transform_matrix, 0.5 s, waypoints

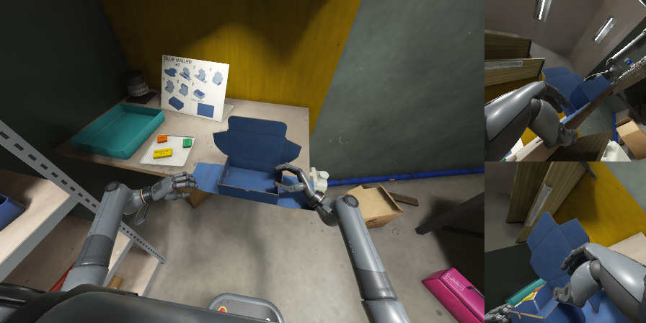R 538 -64 932, 7 99 -12, 91 -1 42, 38, tips 20 22 123, 26 76 124, 6 77 125, -15 79 121. L 480 270 861, 41 -71 -57, -29 49 -82, 46, tips 17 -16 124, 26 -78 125, 6 -78 125, -15 -79 121. Base. Head 8 48. Camera 126 11 1458, 66 9 -74, 14 -99 0
right matrix: -0.415 0.907 0.070 0.538 0.139 -0.013 0.990 -0.064 0.899 0.420 -0.121 0.932; gripper: 0.038; thumb: 0.020 0.022 0.123; index: 0.026 0.076 0.124; middle: 0.006 0.077 0.125; ring: -0.015 0.079 0.121
left matrix: -0.861 -0.295 0.414 0.480 -0.508 0.488 -0.710 0.270 0.007 -0.822 -0.570 0.861; gripper: 0.046; thumb: 0.017 -0.016 0.124; index: 0.026 -0.078 0.125; middle: 0.006 -0.078 0.125; ring: -0.015 -0.079 0.121
base: 0.000 0.000 0.000
head: 0.141 0.837

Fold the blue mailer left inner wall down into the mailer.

right matrix: -0.398 0.915 0.067 0.538 0.137 -0.012 0.990 -0.064 0.907 0.404 -0.121 0.925; gripper: 0.043; thumb: 0.017 0.017 0.124; middle: 0.006 0.076 0.124; ring: -0.016 0.077 0.121
left matrix: -0.859 -0.297 0.418 0.520 -0.513 0.487 -0.707 0.262 0.007 -0.821 -0.570 0.881; index: 0.027 -0.078 0.125; middle: 0.006 -0.078 0.124; ring: -0.016 -0.079 0.121
